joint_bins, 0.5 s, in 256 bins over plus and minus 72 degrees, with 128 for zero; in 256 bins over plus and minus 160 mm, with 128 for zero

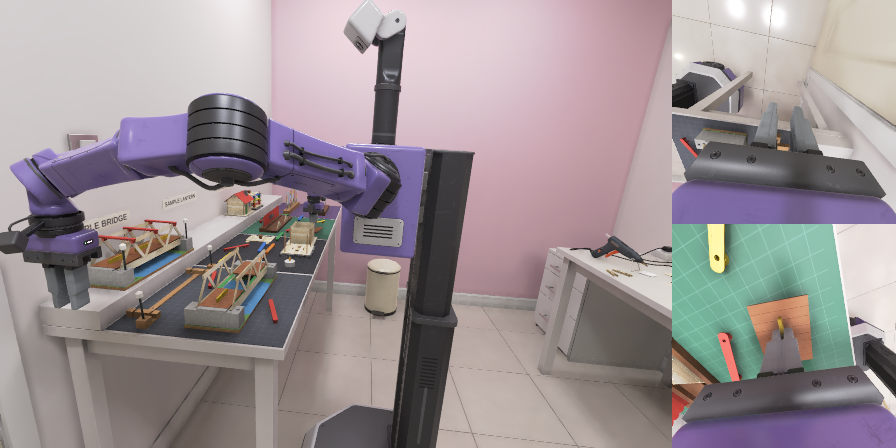R joints 154 100 15 71 58 91 51, 369 -681 27, 0 0 -100, -99 17 0, 3. L joints 121 56 45 79 -43 -90 -46, 560 419 162, 0 0 -100, 100 5 0, 21. Torso joints 754. Base. Camera 48 855 449, 13 -96 -25, -99 -14 5

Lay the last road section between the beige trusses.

109 133 176 148 100 170 116 0 128 128 128 128 128 128 128 57 128 128 128 128
